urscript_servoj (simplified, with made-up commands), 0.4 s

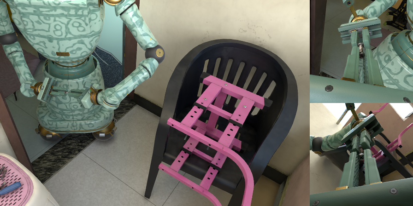R joints -6 10 -26 92 -61 61 -128, 336 15 610, 46 85 26, 81 -28 -51, 11. L joints 46 41 -64 95 145 -78 108, 357 56 622, -47 -84 -26, -88 45 13, 9. Torso joints 124. Camera 1250 246 1389, -72 15 -67, 12 99 10
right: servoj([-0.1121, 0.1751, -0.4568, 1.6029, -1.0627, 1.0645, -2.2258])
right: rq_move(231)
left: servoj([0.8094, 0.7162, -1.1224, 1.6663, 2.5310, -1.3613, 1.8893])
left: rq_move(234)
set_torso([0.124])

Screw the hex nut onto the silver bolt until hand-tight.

right: servoj([-0.0606, 0.2629, -0.5720, 1.6059, -0.8780, 0.9829, -1.4273])
right: rq_move(237)
left: servoj([0.6781, 0.6558, -0.9240, 1.6722, 2.4474, -1.4925, 1.1884])
left: rq_move(241)
